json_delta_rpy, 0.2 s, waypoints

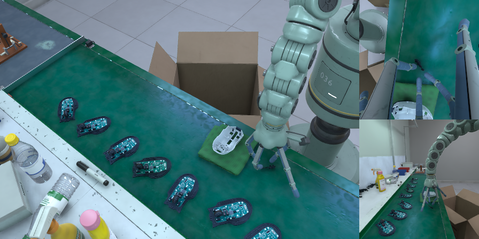R 486 96 782, -1 1 -100, 94 -35 -1, 30, tips 0 -21 191, 136 -44 168, 12 17 192, -12 17 191, -139 -45 165. Camera 911 446 1657, -25 -58 -78, -87 49 -8

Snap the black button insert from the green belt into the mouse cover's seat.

{"arm": {"position": {"x": 8.0, "y": 2.0, "z": -7.0}, "rotation": {"roll": -0.3, "pitch": -0.5, "yaw": 0.1}, "grip": 0.17, "thumb": {"thumb_x": 0.0, "thumb_y": 0.3, "thumb_z": -0.3}, "index": {"index_x": 2.7, "index_y": -1.1, "index_z": -2.8}, "middle": {"middle_x": 0.1, "middle_y": 0.1, "middle_z": -0.1}, "ring": {"ring_x": -0.5, "ring_y": -0.3, "ring_z": 0.0}, "little": {"little_x": 0.2, "little_y": 0.3, "little_z": 0.4}}}
